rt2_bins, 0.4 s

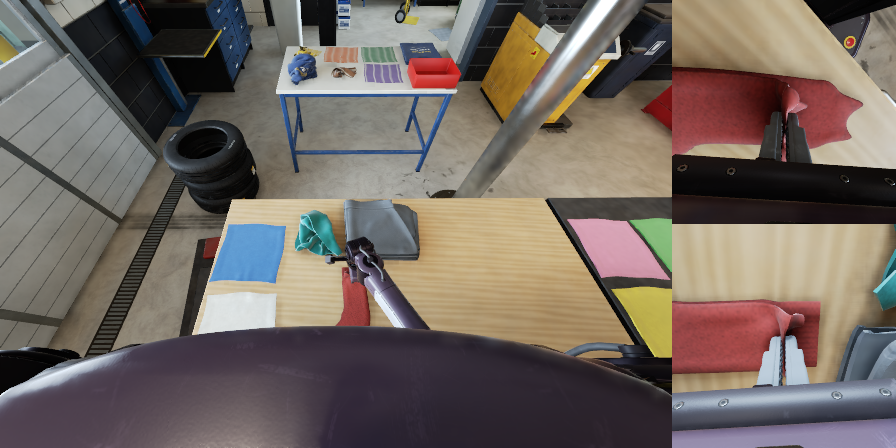R 409 -66 827, 0 0 -100, 99 12 0, 3. L 157 35 827, 0 0 -100, -61 79 0, 4. Base. Head 0 58. Camera 122 0 1639, 53 0 -85, 0 -100 0

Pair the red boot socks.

0 129 129 126 128 129 128 212 128 131 126 128 128 128 211 128 128 128 128 128
